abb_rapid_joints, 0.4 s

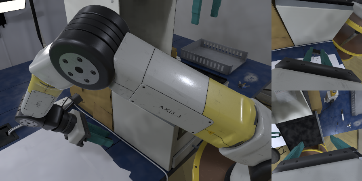R joints -6 2 -3 98 -9 80 5, 487 -189 445, 0 0 -100, 0 -100 0, 110. L joints 34 50 11 89 15 74 -145, 529 239 116, -28 -68 -68, -92 39 -1, 31. Camera 60 555 689, 60 -57 -56, -69 -72 0
T_ROB_R: MoveAbsJ [-6.0,2.4,-3.0,98.4,-9.0,79.8,4.7], vmax, fine, tool0;
T_ROB_R: g_MoveTo 110.0;
T_ROB_L: MoveAbsJ [34.3,50.1,11.1,88.6,15.3,74.0,-145.0], vmax, fine, tool0;
T_ROB_L: g_MoveTo 31.3;

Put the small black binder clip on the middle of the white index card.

T_ROB_R: MoveAbsJ [-5.0,2.0,-3.8,98.5,-9.2,79.7,2.8], vmax, fine, tool0;
T_ROB_L: MoveAbsJ [37.0,34.1,11.3,103.0,27.5,68.2,-137.5], vmax, fine, tool0;
T_ROB_L: g_MoveTo 0.0;
